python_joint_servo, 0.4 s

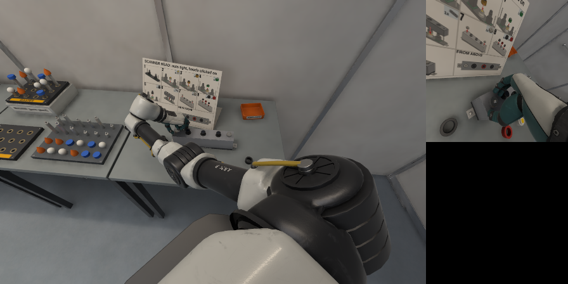R joints 46 -5 39 -39 -96 106, 569 -287 914, 0 0 -100, -21 -98 0, 40, tips 15 19 124, 24 74 125, 6 75 125, -10 41 66, -22 39 59. Torso joints 445. Base. Head -41 53. Camera 49 -53 1539, 45 -40 -80, -66 -75 0
arm.servo_j([0.807, -0.089, 0.678, -0.687, -1.668, 1.843])
arm.gripper.move(0.040)
arm.move_thumb(0.015, 0.019, 0.124)
arm.move_index(0.024, 0.074, 0.125)
arm.move_middle(0.006, 0.075, 0.125)
arm.move_ring(-0.010, 0.041, 0.066)
arm.move_little(-0.022, 0.039, 0.059)
torso.move(0.445)
base.move(0.000, 0.000, 0.000)
head.move(-0.719, 0.921)

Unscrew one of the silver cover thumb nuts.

arm.servo_j([0.812, -0.089, 0.656, -0.689, -1.656, 1.855])
arm.move_index(0.024, 0.075, 0.125)
arm.move_ring(-0.010, 0.040, 0.066)
arm.move_little(-0.022, 0.040, 0.059)
